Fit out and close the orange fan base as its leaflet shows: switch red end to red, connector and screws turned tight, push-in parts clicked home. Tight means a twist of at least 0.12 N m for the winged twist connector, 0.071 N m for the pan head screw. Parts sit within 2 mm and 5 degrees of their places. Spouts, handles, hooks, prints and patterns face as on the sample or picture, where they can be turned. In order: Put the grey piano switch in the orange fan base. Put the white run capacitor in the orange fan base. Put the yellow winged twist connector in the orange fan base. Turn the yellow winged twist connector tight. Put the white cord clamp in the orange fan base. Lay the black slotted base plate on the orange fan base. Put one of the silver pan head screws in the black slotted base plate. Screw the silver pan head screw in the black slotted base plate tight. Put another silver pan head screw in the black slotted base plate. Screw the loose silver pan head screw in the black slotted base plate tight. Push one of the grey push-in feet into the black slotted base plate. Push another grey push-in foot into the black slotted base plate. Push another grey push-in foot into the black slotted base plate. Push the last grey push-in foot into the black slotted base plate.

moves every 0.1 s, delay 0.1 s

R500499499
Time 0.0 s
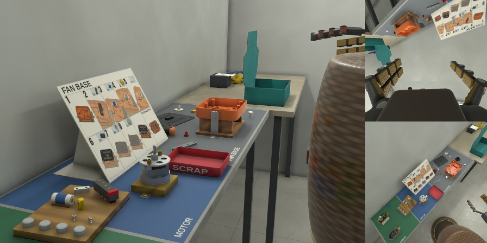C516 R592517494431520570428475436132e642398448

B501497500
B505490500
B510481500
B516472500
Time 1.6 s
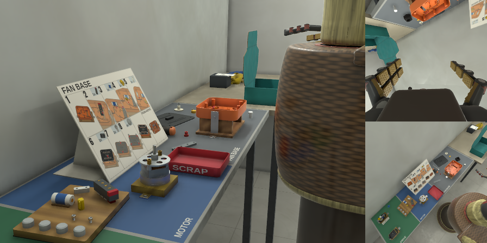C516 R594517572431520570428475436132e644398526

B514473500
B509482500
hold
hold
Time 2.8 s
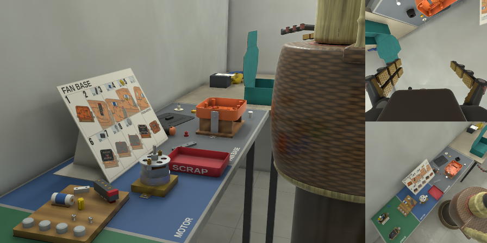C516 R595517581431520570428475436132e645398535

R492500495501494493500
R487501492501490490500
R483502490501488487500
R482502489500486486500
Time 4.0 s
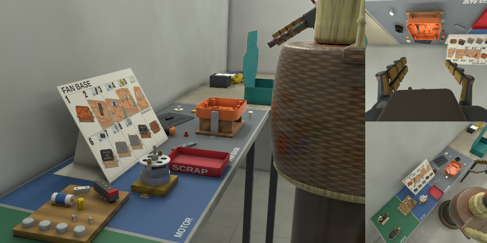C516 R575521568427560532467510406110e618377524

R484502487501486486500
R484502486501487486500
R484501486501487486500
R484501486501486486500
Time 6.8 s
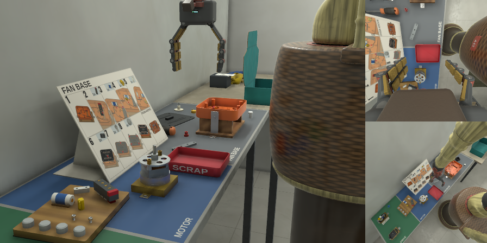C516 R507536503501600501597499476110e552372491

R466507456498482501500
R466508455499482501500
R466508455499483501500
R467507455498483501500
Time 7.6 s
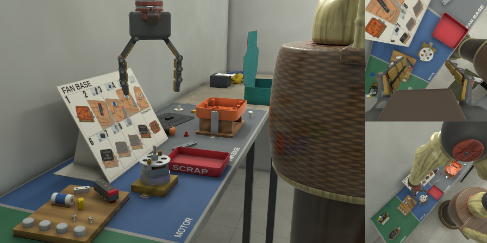C516 R479543464501600501596499529110e533384471

R466508455498483501500
R467508456498483501500
R467507458499483501500
R471505463499485501500
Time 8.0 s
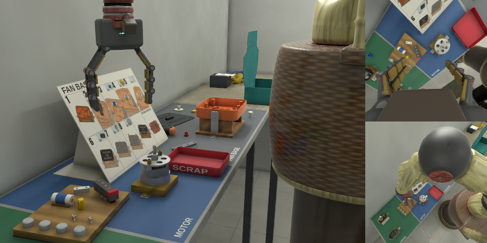C516 R464547445501600501586499552110e525392460

R477504470499488501500
R485502480498492501500
R491500488498495501500
R497499495499498501500
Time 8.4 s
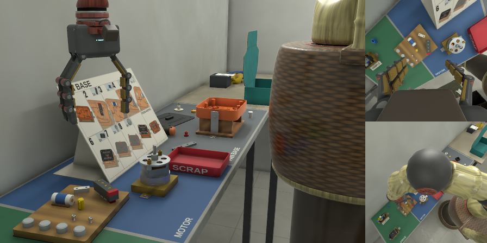C516 R457549435501600500578499563110e521398455

R500498499
hold
hold
hold
hold
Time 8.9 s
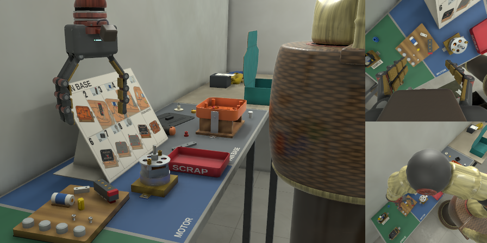C516 R456549434500600500578500563110e521398455

R502498501
R503497501
hold
hold
hold
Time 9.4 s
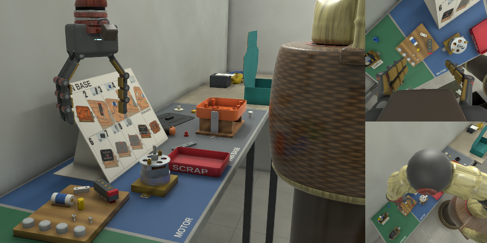C516 R457549435500600500578500563110e521397455

R501502502500500500460
R501507503500500500460
R502515504500500500460
R502520505
R503524506500499500460
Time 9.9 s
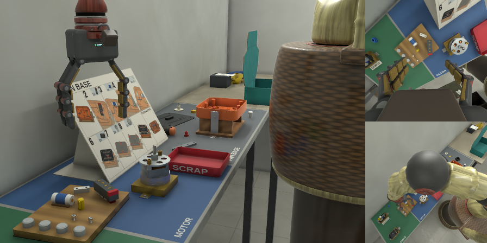C516 R457554436501600500578500563103e518401455

R503523506500499501460
R504523506500500501460
R503523506500500501460
R502523507500500500465
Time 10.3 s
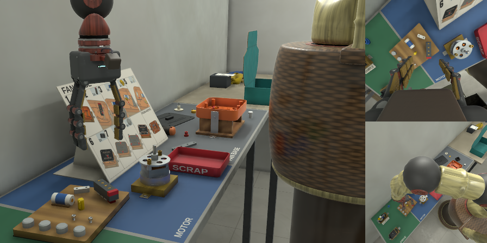C516 R457564438500600500577500563068e514408455

R502523507
R502523506
R503522506
R502516505
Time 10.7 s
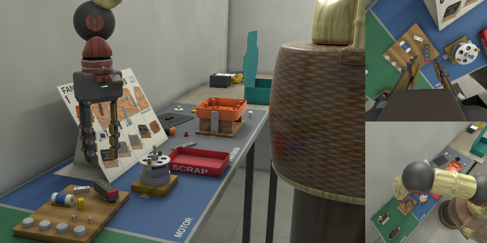C516 R458575441501600500577499563037e509416455

R502510503
R502504501
hold
hold
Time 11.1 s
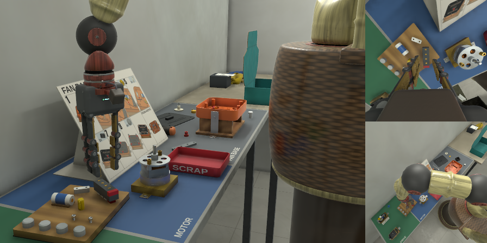C516 R458580442500600500577500563037e508418455

hold
hold
R501503501
R501509501
R501515500
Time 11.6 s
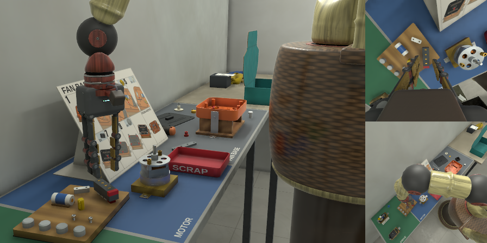C516 R458582442501600500577500563037e507420455

R500517500
R501518500500499501500
R502515500
R502512500
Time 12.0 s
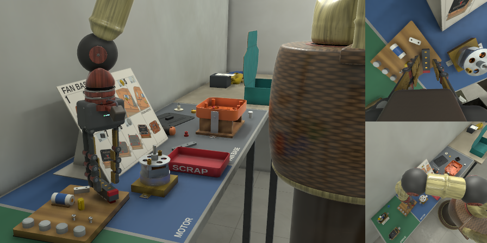C516 R458590442500600500577500564037e505426454

R501508500
R501504500
hold
hold
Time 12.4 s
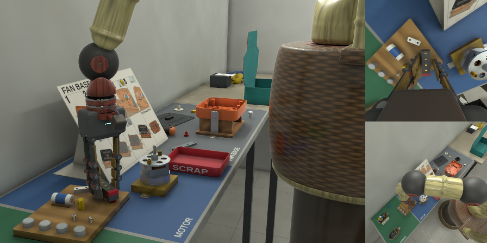C516 R458593442500600500577500564037e504429454

hold
R501498501500500500480
hold
hold
hold
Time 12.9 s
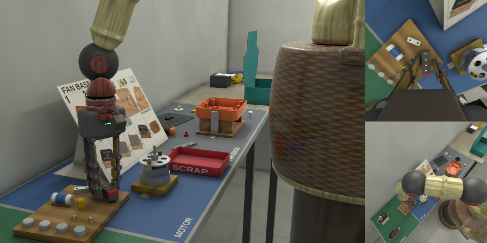C516 R458593442500600500577500564037e504429454

hold
hold
hold
hold
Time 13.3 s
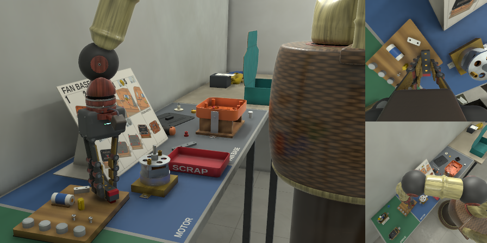C516 R458593442500600500577500564024e504429454

hold
hold
R502495500500500500490
R502490500
R501482500
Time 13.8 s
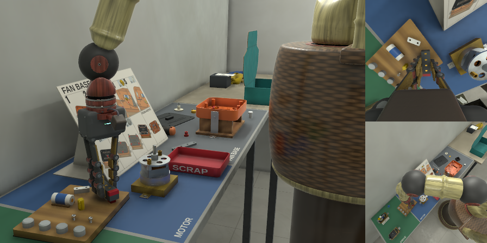C516 R458592442500600500577500564023e504427454

R502473501
R503464504500504500500
R506459509500510500500
R509455514500515500500
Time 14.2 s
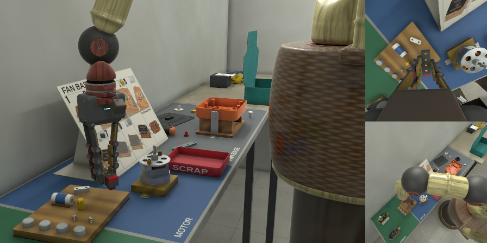C516 R458580443500600500579500561023e509416456

R510451518500517500500
R510450519500519499500
R511454519500520499500
R512461521500519499500
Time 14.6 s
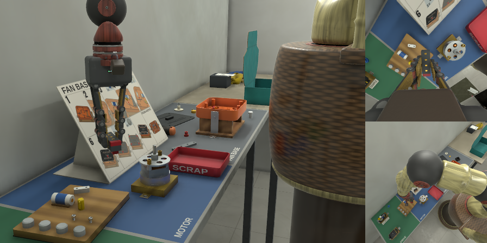C516 R462561450499600500592501539023e519400463

R515467525500516499500
R518477532500514499500
R523488541500513499500
R524496544500513500500
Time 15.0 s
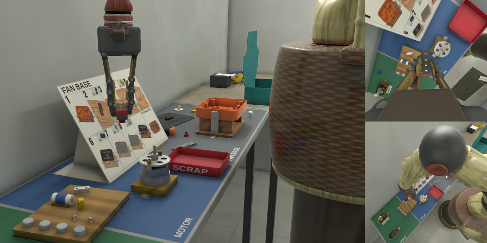C516 R468549462500600499599500516023e526391471

R521498540501513500500
R520499537501515500500
R521499536501517500500
R522499539501519500500
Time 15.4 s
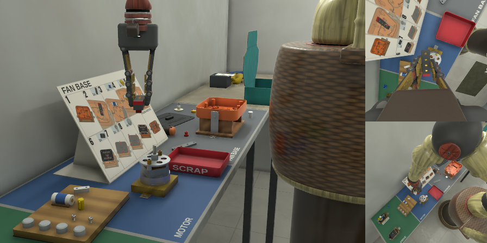C516 R476549479499600499600501495023e530388481

R524498543500520499500
R526499547500520499500
R527499550501519500500
R527499550501519500500
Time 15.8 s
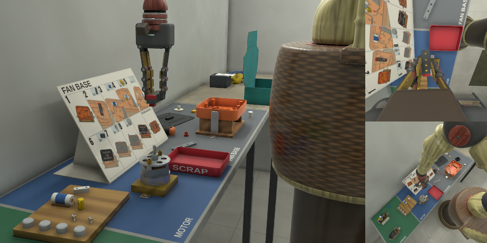C516 R486549497500600499594500467023e534386492

R527498550501519500500
R528498550501519499500
R527498550501519499500
R527499550501520500500
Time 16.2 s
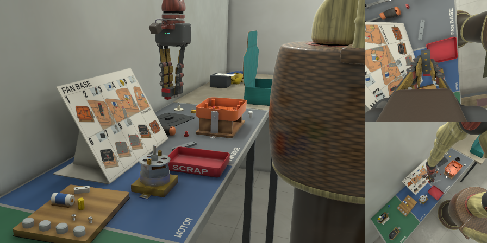C516 R496549519500600499581500442023e540385505

R528499550501520500500
R528499551501519500500
R527498551501519499500
R527499550501520499500
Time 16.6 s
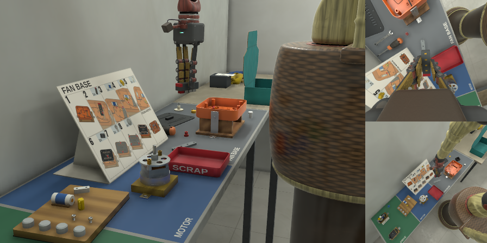C516 R507549540499600499562500421023e546385517

R527499550502519499500
R526499548502519500500
R524498546501519500500
R522498543501519500500
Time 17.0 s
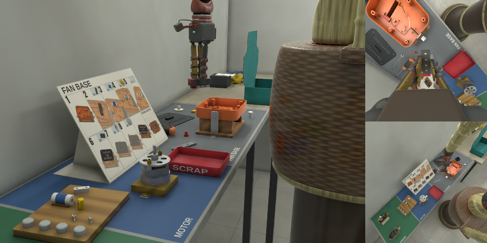C516 R517549560499600500537500407023e553386529

R521498540501520499500
R521499538501518499500
R522498540501514499500
R523500544501513500500
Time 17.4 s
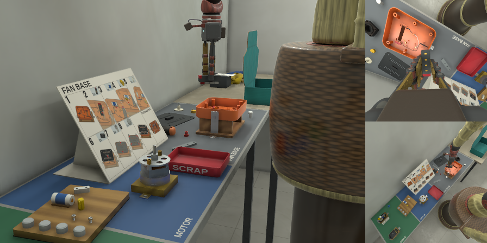C516 R526549578500600500510500401023e559389538

R525502546501515500500
R523509543501516500500
R519518535501517499500
R514526526501517499500
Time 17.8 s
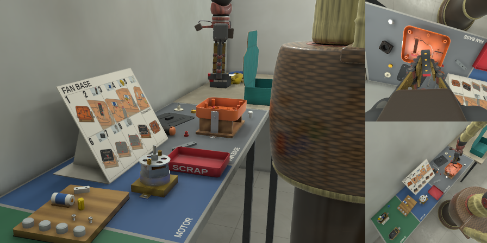C516 R536553596500600500488500401023e563395549

R510528518502515500500
R506525512502512500500
R504517506501508500500
R502508503501504500500
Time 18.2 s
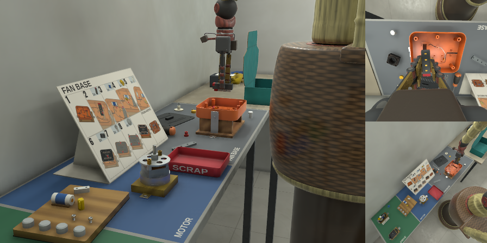C516 R539564604500600501468501405023e563404556

R501502500
hold
R500498498500500500500
hold
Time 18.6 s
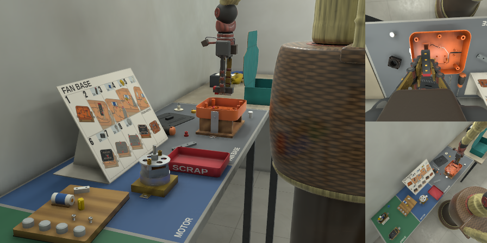C516 R540566605500600501466501406023e563405557

R501500499
R502503498
R504508497499501500500
R505514497
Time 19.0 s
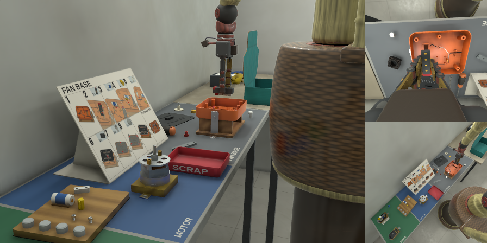C516 R540567605500600501466501406023e563406558

R505519497499501500500
R503520498
R501518498
R500512498
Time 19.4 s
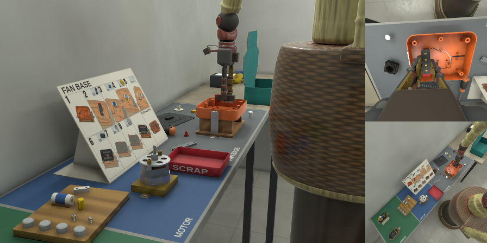C516 R542576604501600499465499406023e562413562

R500505498
hold
hold
hold
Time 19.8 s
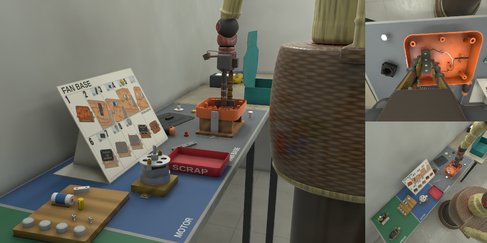C516 R542578604500600499465500406023e562414562

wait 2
R500498498
hold
R500498498
hold
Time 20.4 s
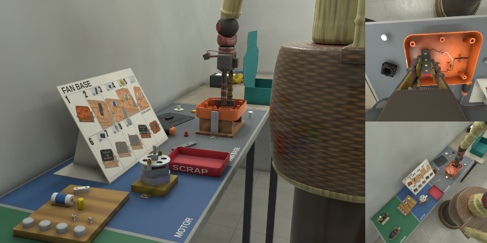C516 R541578604500600499465500406023e561414562

hold
R500500499502500505500
R501502500504500508500
R503504500503500506500
R502504500
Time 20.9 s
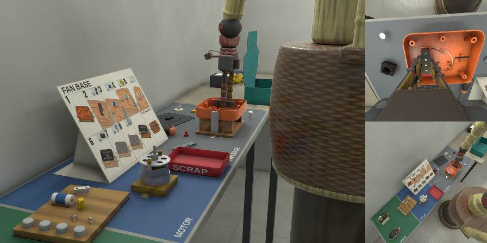C516 R541579604494600503465500406023e564414563

R500503499
hold
R499501496501499501500
R499500495
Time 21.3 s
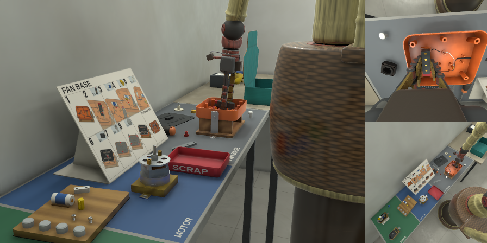C516 R542580604494600503465500406023e564415563

R501500495500500501500
R503499496
R504499496
R503498497499500499500
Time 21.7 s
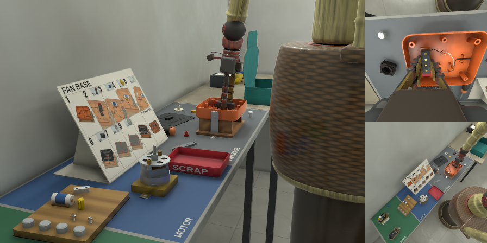C516 R542581604492600503466501406023e564415563

R501498498498500497500
R500500498498500495500
R500501499499500496500
R500501499499501497500
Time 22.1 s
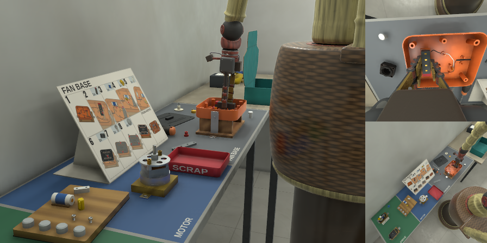C516 R542581604497600501466500406023e562416564

R500502499499501498500
R499503499
R499502499
R499500499
